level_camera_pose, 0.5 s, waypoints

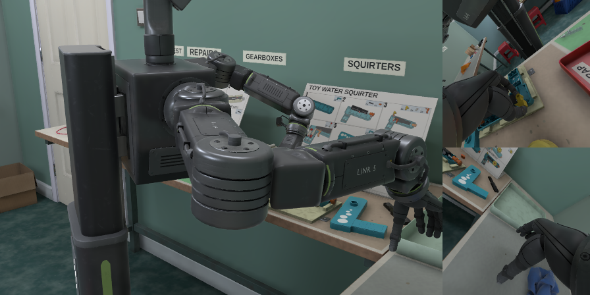R 330 385 726, 0 100 0, 80 0 60, 81, tips 13 -10 103, 18 89 104, 3 90 105, -11 90 102, -24 88 86. L 184 467 1292, 0 100 0, 56 0 83, 13, tips 14 -22 104, 13 -58 105, 5 -37 53, -9 -36 47, -18 -35 43. Base. Camera 1323, 0 29 96, 100 1 0
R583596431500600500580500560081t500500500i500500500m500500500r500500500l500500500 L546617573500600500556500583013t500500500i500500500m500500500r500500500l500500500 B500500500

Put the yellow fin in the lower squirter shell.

L546619573500600500555500584000t500489497i501511497
